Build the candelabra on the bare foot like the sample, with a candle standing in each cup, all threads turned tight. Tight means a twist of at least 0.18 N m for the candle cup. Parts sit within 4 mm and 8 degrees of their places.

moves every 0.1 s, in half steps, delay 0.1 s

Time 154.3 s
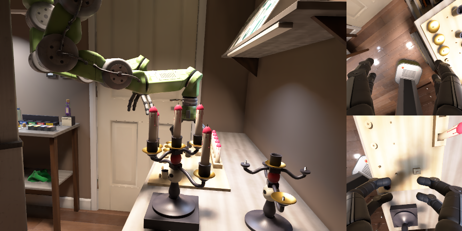C510 R514568485500600500599500487049t519468631i518532631m482533631r482468631e450502443 L455551577500600500577500436126t518574647i518426647m482426647r482574647e396503529

R468522488501470502500
R485512488501482502500
hold
R499500498
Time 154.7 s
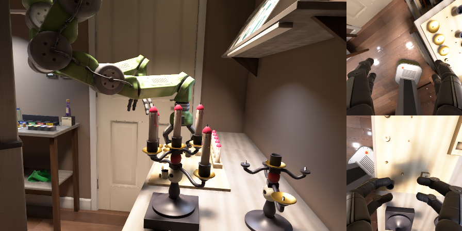C510 R508572484500600500600500505049t519468631i518532631m482533631r482468631e445506440 L455551576500600500577500436126t518574647i518426647m482426647r482574647e396502529

hold
hold
B505503500
B513508500
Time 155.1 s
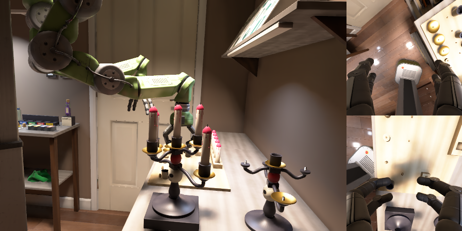C510 R508572484499600500600501505049t519468631i518532631m482533631r482468631e445506440 L455551577500600500577500436126t518574647i518426647m482426647r482574647e396502529

B524515500
B533521500
B542526500
B548530500
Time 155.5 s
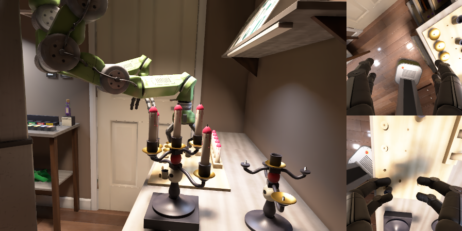C510 R512572494500600500600500505049t519468631i518532631m482533631r482468631e448506450 L459551587500600501577500436126t518574647i518426647m482426647r482574647e399502539

B553533500
B554534499
B555534499
B553533500
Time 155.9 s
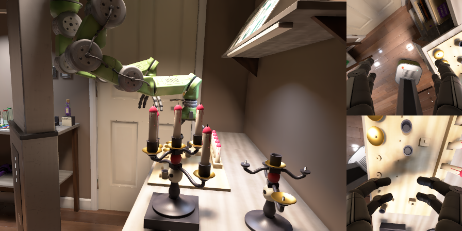C510 R520573520499600500600501505049t519468631i518532631m482533631r482468631e455506473 L467552613500600500577500436126t518574647i518426647m482426647r482574647e406502562

B550531500
B544527500
B537523500
B529518500
